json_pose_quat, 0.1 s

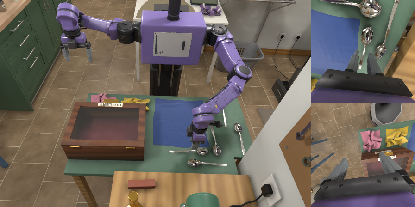R 300 -448 310, 0 0 -100, 0 100 0, 94. L 604 96 72, 0 0 -100, 100 -1 0, 28. Base. Camera 1150 -117 931, -68 3 -73, 0 100 4
{"right": {"position": [0.300, -0.448, 0.310], "rotation": [0.001, -0.001, 1.000, 0.000], "gripper": 0.094}, "left": {"position": [0.604, 0.096, 0.072], "rotation": [0.001, -0.710, -0.704, 0.002], "gripper": 0.028}, "base": [0.000, 0.000, 0.000]}

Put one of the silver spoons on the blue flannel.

{"left": {"position": [0.605, 0.094, 0.041], "rotation": [-0.003, -0.710, -0.705, -0.003], "gripper": 0.026}, "base": [0.000, 0.000, 0.001]}
